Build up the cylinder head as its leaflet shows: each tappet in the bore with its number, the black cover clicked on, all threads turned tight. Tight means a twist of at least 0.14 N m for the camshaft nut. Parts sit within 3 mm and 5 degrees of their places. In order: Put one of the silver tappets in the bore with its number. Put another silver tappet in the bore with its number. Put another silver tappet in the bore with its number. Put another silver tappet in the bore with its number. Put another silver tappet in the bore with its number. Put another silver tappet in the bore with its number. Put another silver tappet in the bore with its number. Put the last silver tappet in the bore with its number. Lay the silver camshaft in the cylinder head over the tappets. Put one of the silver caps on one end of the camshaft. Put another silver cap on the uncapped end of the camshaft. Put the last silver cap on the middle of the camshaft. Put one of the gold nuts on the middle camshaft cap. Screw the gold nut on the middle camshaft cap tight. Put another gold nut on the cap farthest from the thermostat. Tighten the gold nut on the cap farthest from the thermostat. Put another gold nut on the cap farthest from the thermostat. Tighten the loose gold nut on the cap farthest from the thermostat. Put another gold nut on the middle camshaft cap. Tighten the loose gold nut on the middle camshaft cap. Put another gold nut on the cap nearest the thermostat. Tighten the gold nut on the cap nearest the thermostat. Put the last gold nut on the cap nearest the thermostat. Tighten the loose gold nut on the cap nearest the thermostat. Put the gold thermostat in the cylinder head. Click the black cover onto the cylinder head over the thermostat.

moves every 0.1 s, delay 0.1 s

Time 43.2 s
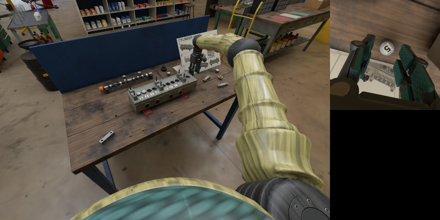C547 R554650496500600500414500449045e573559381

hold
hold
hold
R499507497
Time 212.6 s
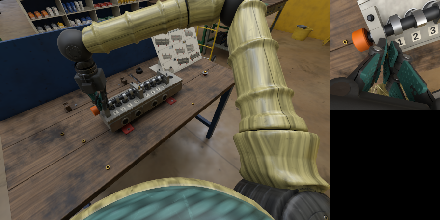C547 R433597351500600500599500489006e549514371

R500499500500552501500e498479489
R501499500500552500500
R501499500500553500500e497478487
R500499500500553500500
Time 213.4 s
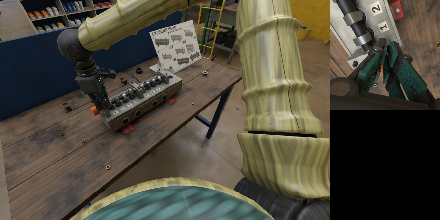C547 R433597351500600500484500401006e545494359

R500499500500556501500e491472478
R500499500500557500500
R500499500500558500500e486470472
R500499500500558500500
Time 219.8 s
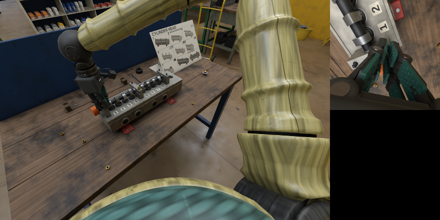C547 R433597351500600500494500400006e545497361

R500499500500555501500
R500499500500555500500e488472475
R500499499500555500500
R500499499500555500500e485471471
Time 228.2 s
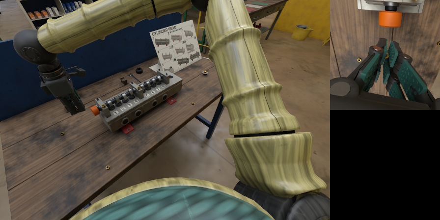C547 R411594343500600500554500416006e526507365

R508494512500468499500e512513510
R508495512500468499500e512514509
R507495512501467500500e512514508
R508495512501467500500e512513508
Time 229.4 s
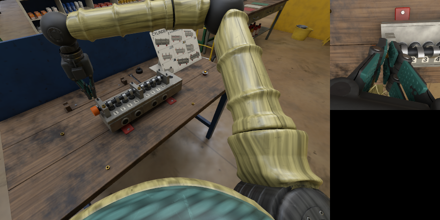C547 R422589360499600500589500546006e541525376

R504515505500486499500
R501511502500493500500
R500504500
hold
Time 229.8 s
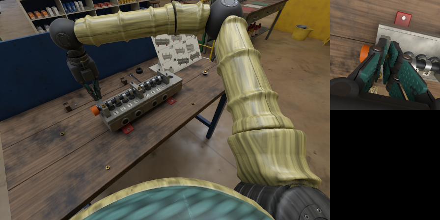C547 R423593362500600500579500562006e543529377

hold
R499500500
R498502500
R498503499
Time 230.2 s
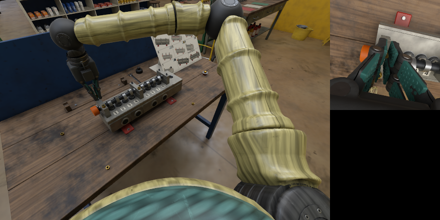C547 R423593362500600500579500562006e543529377

R498503499
R499503499
R500503500
R500502500
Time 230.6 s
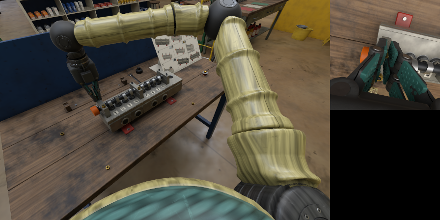C547 R423595362500600500579500562006e542530378

R500503500
R500503499
hold
hold
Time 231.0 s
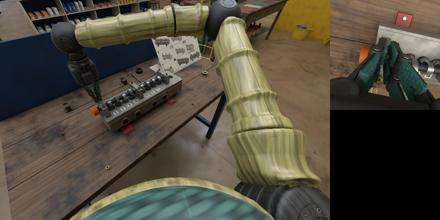C547 R423596362500600500579500562006e542530378

R499501499500521500500e499497499
R499501499500543500500
R499501499500551500500e498484494
R499501500500553500500e499485494
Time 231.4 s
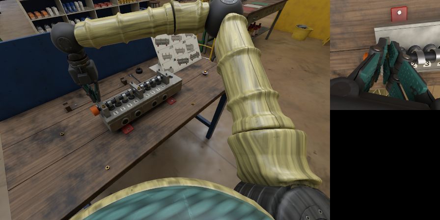C547 R423596362500600500597500525006e542527377

R499501500500554501500
R499501500500553500500e498482492
R499501500500553500500e498484493
R499501499500553501500
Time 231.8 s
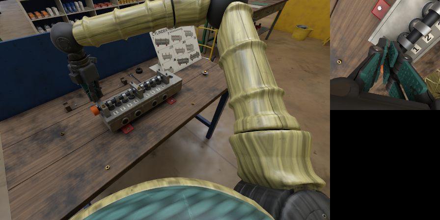C547 R423596362501600500585500448006e541520374

R499500499500554501500e498481491
R499500499500553501500
R499500500500553501500e496480489
R499500499500553501500
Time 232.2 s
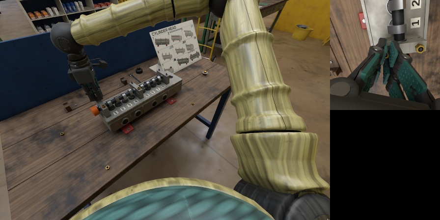C547 R423596362500600500521500402006e540511369

R499500500499553501500e495479487
R499500499500553501500e495479486
R499500499500555501500
R499500499500555501500e492475482
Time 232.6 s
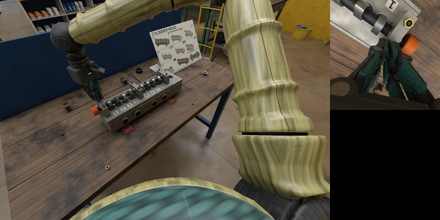C547 R423596362500600500435500424006e537498361

R499500499500555501500
R499500499500556501500e490474479
R499499499500558501500
R499499499500558501500e485472473
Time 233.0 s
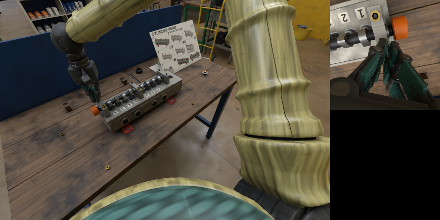C547 R423596362500600500400500500006e532487352

R499499499500558500500
R499499499500558501500e481473469
R499499499500558501500
R499499500500549501500e481479471
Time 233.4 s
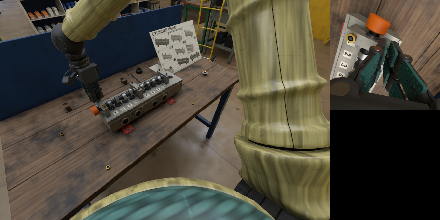C547 R423596362500600500429500570006e526478342

R499499500500533500500
R499499500500518500518
hold
hold
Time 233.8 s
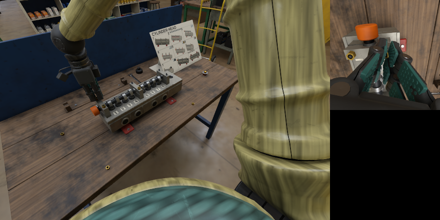C547 R423596362500600500465500594011e519471333

hold
R500500500500487500500
R500500499500464500500e518516525
R500500499500448500500
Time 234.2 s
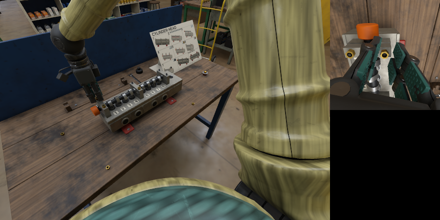C547 R422596362500600500452500587024e520472334

R501500501500442500500e524528535
R500500500500442499500e521530534
R500500500500443499500
R500500500500443500500e515528528
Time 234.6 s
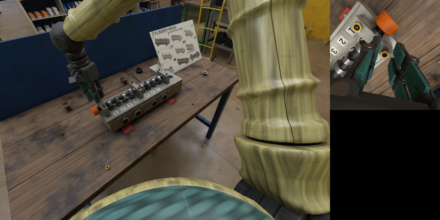C547 R423596362500600500400500509024e531486351

R500501499500443500500e514529527
R500501500500443499500e511529524
R499501500501444499500
R499500499501445500500e508525518
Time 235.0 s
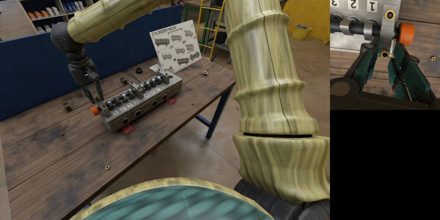C547 R423596362500600500429500430024e536498361

R500499499500446500500
R501500500500446499500e506525516
R500501500500446499500
R499501499500447500500e504523513
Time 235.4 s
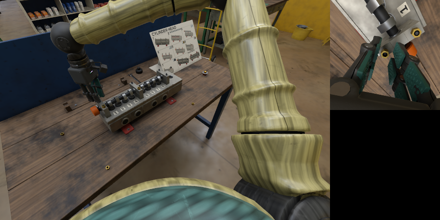C547 R423596361501600500503500400024e540508368

R499500499500448500500e504522512
R500500500501448499500e503521511
R500500500501448499500
R499501500500448500500e502520509
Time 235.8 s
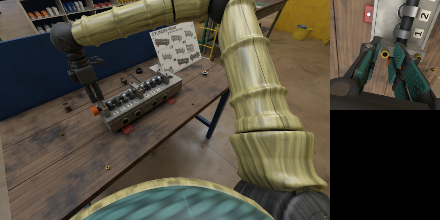C547 R423596362501600500573500432024e541517372

R499500499500448500500
R500501500500448499500e502519508
R500500500500448499500
R500500500500448500500e502518507
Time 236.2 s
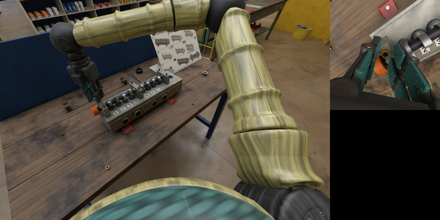C547 R423596362500600500600500495024e541523375

R500500499500447500500e502518507
R500501500501448500500e501517506
R500500500501453499500
R499499499500472499500
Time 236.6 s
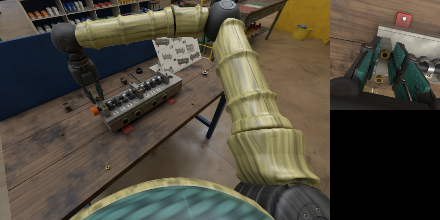C547 R423596362500600500574500567024e542531378

R499500499500491500500
hold
hold
R500500500500500500476
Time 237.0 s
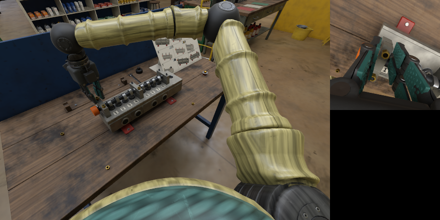C547 R422596362500600500562500578024e542532378

hold
hold
hold
R499499500500505500500e500502501
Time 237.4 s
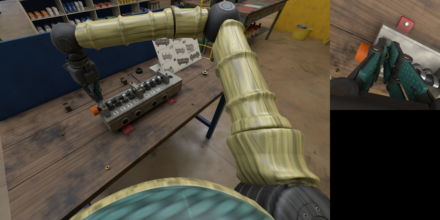C547 R423596362500600500562500578007e542532378

R499499500500524500500e500497499
R499499500500542501500
R499499500500550501500e500485495
R499499500500551501500
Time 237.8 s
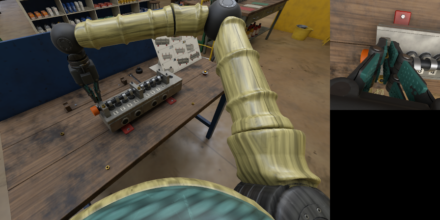C547 R423596362500600500593500536006e542529377

R499499500500551501500e500484494
R499499500500552501500
R499499500500553501500e499483493
R500499500500553501500
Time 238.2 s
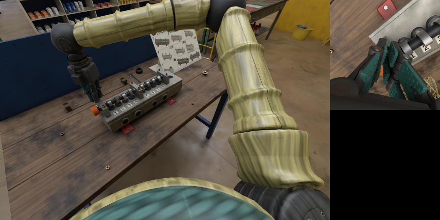C547 R423596362500600500592500460006e541521374

R500499500500553501500e499482492
R500499500500553501500
R500499500500553501500e497481490
R500499500500553500500
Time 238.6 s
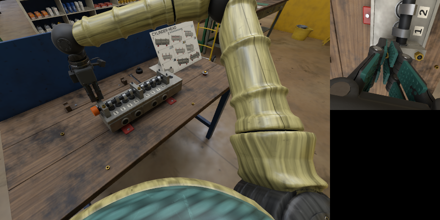C547 R423596362500600500534500406006e540513370

R500499500499553501500e496479488
R500499500500554501500e496479487
R500499500500554500500
R500499500500553500500e494476484
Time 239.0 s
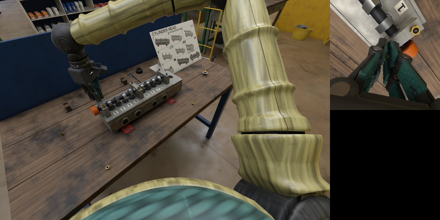C547 R423596362500600500464500407006e539506366

R500499500500553501500e494477485
R500499500500554501500e492475482
R500499500500556500500e490473479
R500499500500556500500
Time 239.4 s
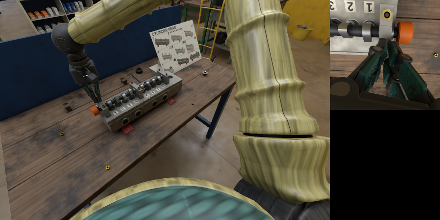C547 R423596362500600500407500462006e536495359

R500498500500556500500e487472475
R500498500500556500500
R500498500500556500500e484473471
R500498500500556500500
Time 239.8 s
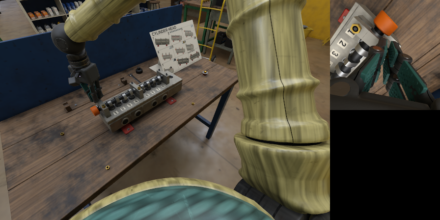C547 R423596362500600500416500554006e528481345

R500498500500554501500e481476469
R500498500500540500500
R501498500500524500518
R501498500500511500500
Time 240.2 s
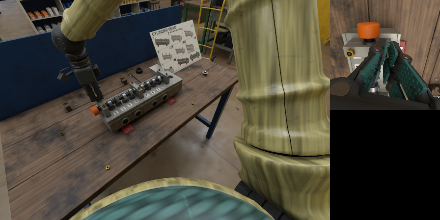C547 R423596362500600500460500591006e522474336

R501498500501503500500
R500500500
R499500499500496500500e503504506
R499500499500476500500e512513519
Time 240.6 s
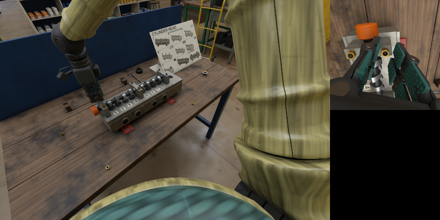C547 R423596362500600500465500593024e520472333

R500501501500454500500
R501501501500444499500e521526534
R500500500500442499500
R499500499500443500500e518528530
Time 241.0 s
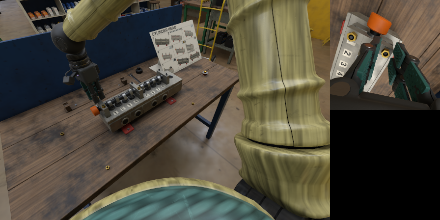C547 R423596362500600500408500540024e529482347

R500500499500443500500e517529529
R501501500500443499500e514529526
R500501500500445499500e511527522
R499500500501446500500e510526520
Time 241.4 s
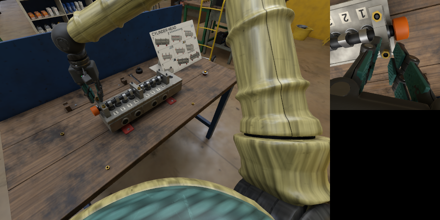C547 R423596362500600500410500457024e536495359

R499500500501445500500
R500500500500446499500e507525517
R500500499500446499500
R500501500500446500500e506525515
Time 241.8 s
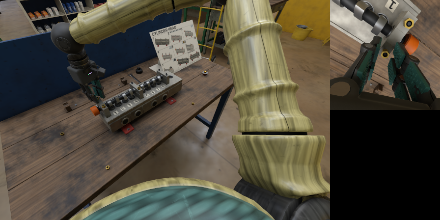C547 R423596362500600500461500408024e538503365

R500500499500447500500e505524514
R500501500501447499500e504522512
R499501500501448499500
R499501499500448499500e503520510
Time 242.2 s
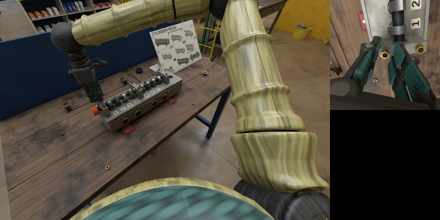C547 R423596362500600500548500412024e541514371

R500499499500448500500
R500500500500448500500e503520509
R500500500500448499500
R500501500500447499500e501518508
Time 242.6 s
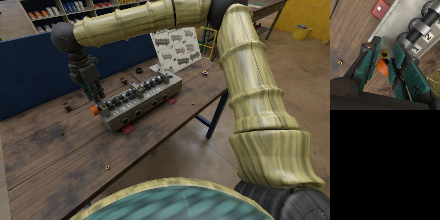C547 R423596362500600500593500464024e542521374

R499500499500448500500e502519508
R500500500500448500500e501519507
R500500500501448500500
R500500499501447500500e500515505
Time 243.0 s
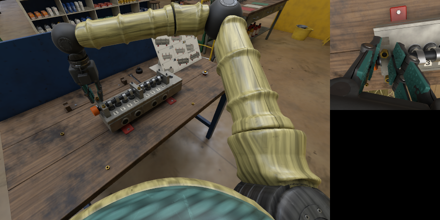C547 R423596362500600500591500541024e542529377

R500500499500459499500
R500501500500481499500
R499500500500496500500
hold
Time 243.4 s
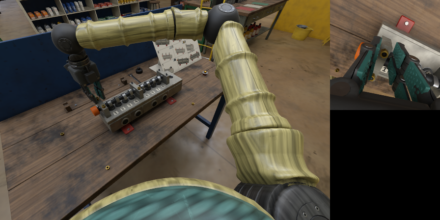C547 R423596362500600500562500578024e542533379

hold
R500500500500500500476
hold
hold
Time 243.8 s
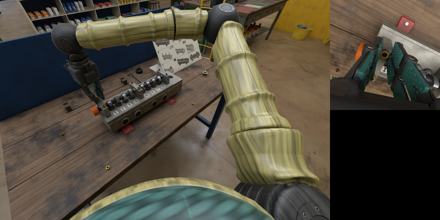C547 R423596362500600500562500578010e542533379

hold
R500499500500512500500e500498499
R500499500500532500500
R500499500500546500500e500487496
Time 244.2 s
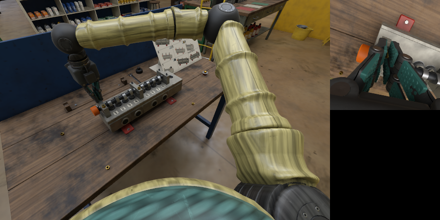C547 R423596362500600500573500569006e542533379

R500499500500551501500
R500499500500551501500e499484494
R500499500500551500500e499485494
R500499500500551500500e499485494
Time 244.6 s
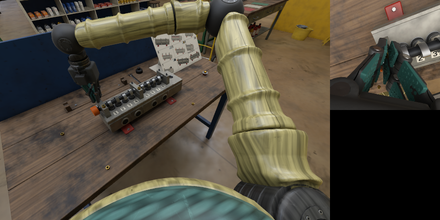C547 R423596362500600500600500500006e542527377

R500499500500552500500
R500499500500553500500e498481492
R500499500500553500500
R500499500500553501500e499481491
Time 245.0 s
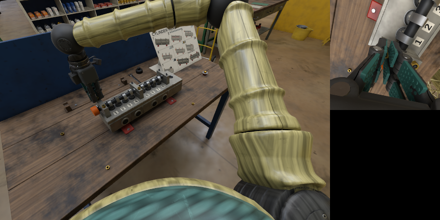C547 R423596362501600500563500422006e541517372

R500499500500553501500
R500499500500553501500e497480489
R500499500500554500500
R500499500500554501500e496479488
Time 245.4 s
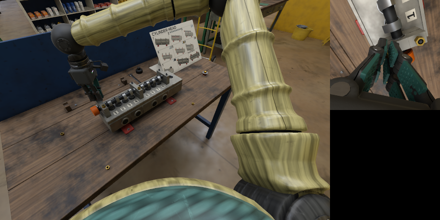C547 R423596362500600500497500400006e540510369

R500499500500554501500
R500499500500553501500e494477485
R500499500500553500500
R500499499500554500500e492475482
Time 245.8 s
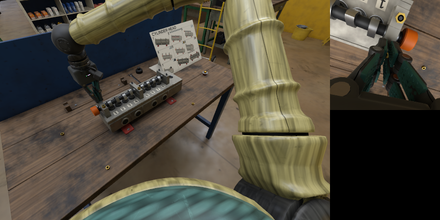C547 R423597362500600500419500442006e536498361

R500499499500556501500
R500499499500556501500e490473477
R500499499500555500500
R500499499500556500500e486473473
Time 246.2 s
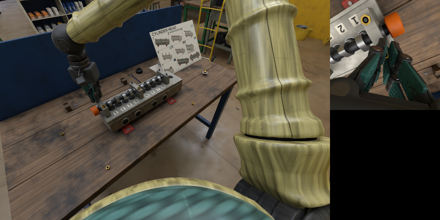C547 R423597362500600500401500512006e533489354

R500499499500556500500
R500498499500556500500e482474469
R501498499500549501500
R501498499500534501500
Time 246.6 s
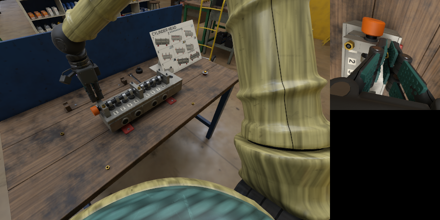C547 R423597362500600500443500582006e525478342

R501498500500519500518
hold
R500498499500501500500
R500500499500500500500
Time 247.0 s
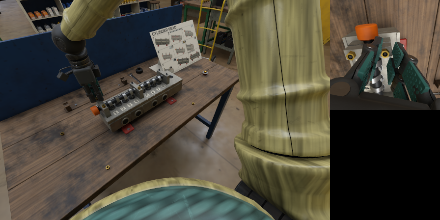C547 R423596362500600500465500594025e522473335

R500500500500489500500e506506510
R500500500500466500500e515516524
R500501500500449499500e520524532
R500501501500443499500
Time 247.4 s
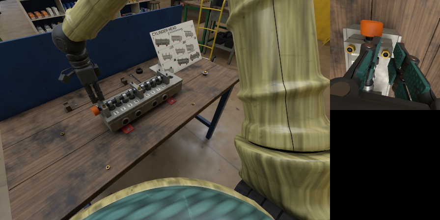C547 R423596361500600500428500570024e527479343

R499500500500442500500e519528531
R499500499500442500500e518529529
R500501500501443500500e515529526
R500500500501445499500e512528523
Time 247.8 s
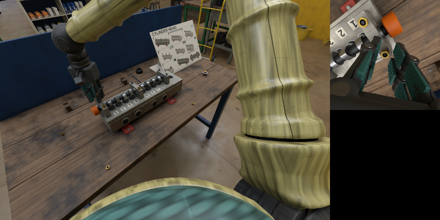C547 R423596362500600500401500489024e534491356

R500500499500445499500
R500500499500445499500e509525519
R500500500500445500500
R500501500500445500500e506525516
